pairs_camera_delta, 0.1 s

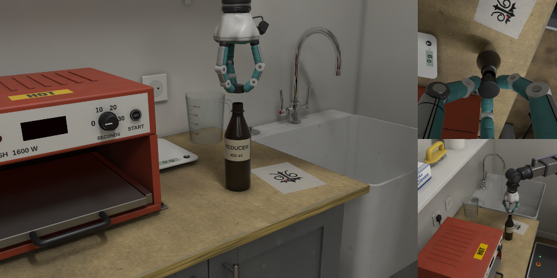R 59 -115 893, 2 95 31, 28 29 -92, 22, tips 0 -18 146, 18 12 146, -16 9 146. Camera 401, -2 -95 -31

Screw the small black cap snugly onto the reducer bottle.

position x=+0 y=+24 z=+7 grip=-15 thumb thumb_x=+2 thumb_y=+18 thumb_z=-8 index index_x=-25 index_y=-18 index_z=-17 middle middle_x=+18 middle_y=-8 middle_z=-10
